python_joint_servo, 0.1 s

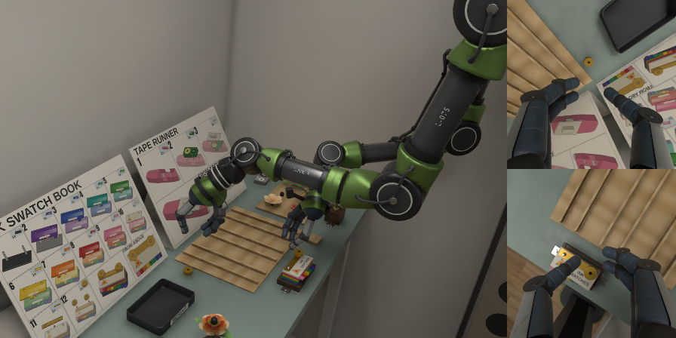R joints -34 -2 84 49 -67 66, 403 104 910, 30 29 -91, 58 -81 -7, 31, tips 0 -24 145, 12 24 147, -12 23 147. L joints -1 5 85 -39 -55 -113, 595 272 962, 24 2 -97, 62 76 17, 35, tips 0 27 145, 12 -25 146, -12 -26 146. Torso joints 829. Base. Camera 52 1158 1675, 37 -81 -46, -88 -46 9
right.servo_j([-0.599, -0.034, 1.458, 0.862, -1.164, 1.154])
right.gripper.move(0.031)
right.move_thumb(0.000, -0.024, 0.145)
right.move_index(0.012, 0.024, 0.147)
right.move_middle(-0.012, 0.023, 0.147)
left.servo_j([-0.020, 0.093, 1.488, -0.685, -0.963, -1.968])
left.gripper.move(0.035)
left.move_thumb(0.000, 0.027, 0.145)
left.move_index(0.012, -0.025, 0.146)
left.move_middle(-0.012, -0.026, 0.146)
torso.move(0.829)
base.move(0.000, 0.000, 0.000)

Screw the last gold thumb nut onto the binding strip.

right.servo_j([-0.599, -0.035, 1.459, 0.862, -1.164, 1.154])
right.move_thumb(0.000, -0.024, 0.146)
left.servo_j([-0.005, 0.222, 1.258, -0.632, -1.004, -2.018])
left.gripper.move(0.036)
left.move_index(0.012, -0.026, 0.146)
